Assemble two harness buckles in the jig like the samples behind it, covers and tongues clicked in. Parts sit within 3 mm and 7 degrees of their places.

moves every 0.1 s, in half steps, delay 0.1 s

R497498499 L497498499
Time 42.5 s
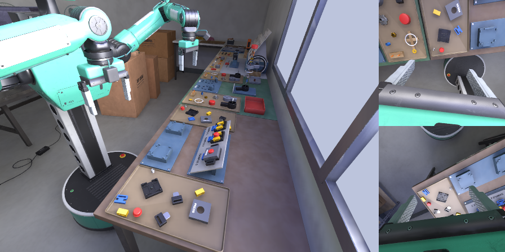C535 R444566367499600500556500583110e378532305 L501565476499600500444500417110e465505562

B503499505
B510496519
B520492537
R501502497 B528488552
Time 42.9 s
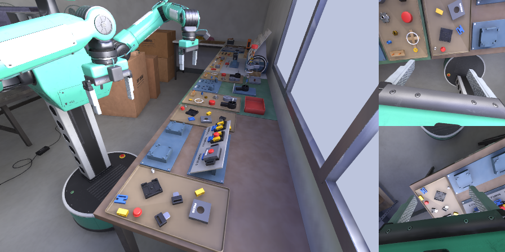C535 R451566369500600500551500586110e389532303 L502565481499600500448500414110e461504564

B534487561
L498498499 B535487563
B533488559
B526490549
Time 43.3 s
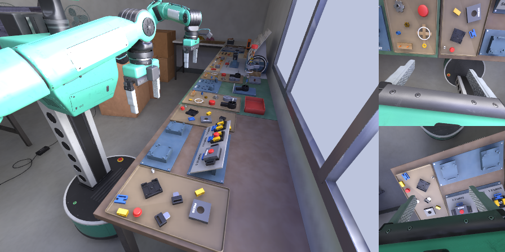C535 R475566375499600500535500594110e425532299 L505565494499600500465500406110e449505569

B518493534
B508496516
hold
hold
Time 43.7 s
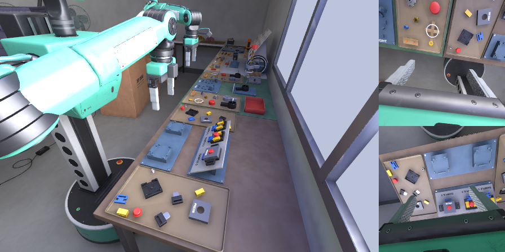C535 R482566378499600500529500596110e438532299 L504565500499600500471500404110e444505571

hold
hold
hold
hold
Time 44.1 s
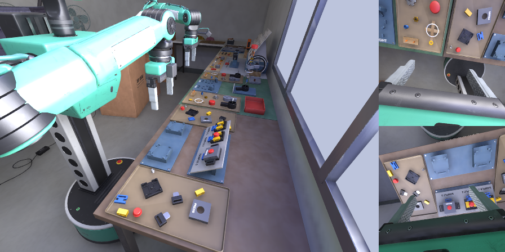C535 R482566378499600500529500596110e437532299 L504565500499600500470500404110e444505571

hold
hold
L498498500
L498500504500496500500
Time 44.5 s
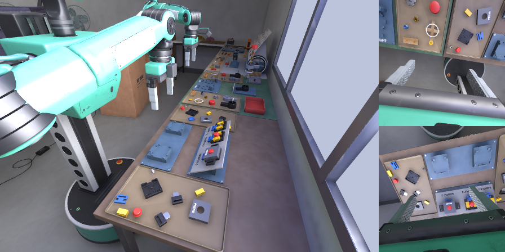C535 R482566378499600500529500596110e437532299 L504565500499600500470500404110e444505571

L497500508500492500500
L495500514498490500500
L495502520498486498500e487512513
L496504524498482498500e485512513
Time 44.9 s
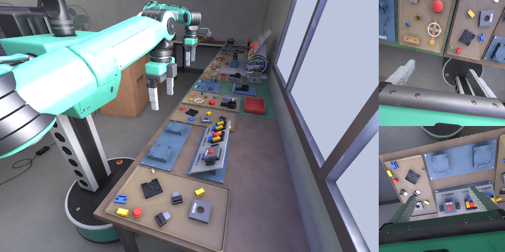C535 R482566378499600500529500596110e437532299 L504566503500600499478499402110e442507573

L496506526496478500500e483518517
L494508530496474500500e481524519
L494512532496472500500e481530521
L492514531494470502500e481534521
